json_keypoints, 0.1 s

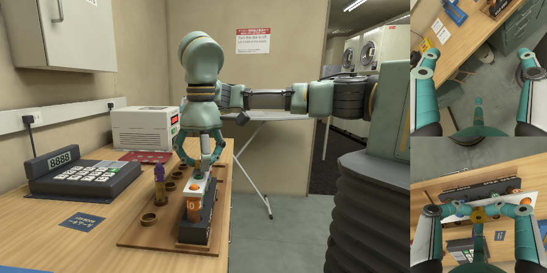R 442 -293 125, 0 0 -100, 98 22 0, 24, tips 0 -20 132, 17 10 132, -17 10 132. L 379 179 265, 48 -55 -68, -78 -62 -4, 142, tips 0 82 147, 71 -41 147, -71 -41 147. Base. Camera 646 121 308, -44 -86 -23, -89 46 0
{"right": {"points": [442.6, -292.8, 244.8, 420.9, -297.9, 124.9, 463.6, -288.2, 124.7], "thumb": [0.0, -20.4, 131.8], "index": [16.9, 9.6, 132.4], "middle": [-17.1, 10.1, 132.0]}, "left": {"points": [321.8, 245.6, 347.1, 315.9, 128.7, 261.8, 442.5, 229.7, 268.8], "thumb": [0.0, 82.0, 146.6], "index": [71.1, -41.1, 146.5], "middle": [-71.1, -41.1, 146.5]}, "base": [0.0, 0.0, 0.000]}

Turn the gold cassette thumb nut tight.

{"right": {"points": [442.8, -293.1, 245.6, 421.9, -298.7, 125.7, 463.2, -288.1, 125.5], "thumb": [0.0, -20.6, 132.0], "index": [17.0, 10.0, 132.5], "middle": [-17.1, 10.6, 132.1]}, "left": {"points": [321.9, 245.5, 347.1, 316.0, 128.7, 261.7, 442.6, 229.6, 268.8]}}
